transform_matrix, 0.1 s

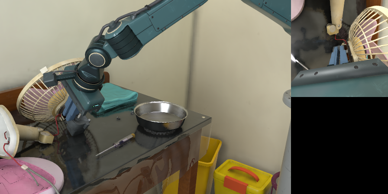R 650 35 71, 37 -44 -82, 53 -63 57, 6. Camera 537 856 426, -8 -93 -35, -100 7 4
matrix: 0.765 0.528 0.368 0.650 0.644 -0.629 -0.435 0.035 0.002 0.570 -0.821 0.071; gripper: 0.006

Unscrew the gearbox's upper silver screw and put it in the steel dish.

matrix: 0.877 0.311 0.365 0.651 0.457 -0.774 -0.439 0.033 0.146 0.552 -0.821 0.072; gripper: 0.007
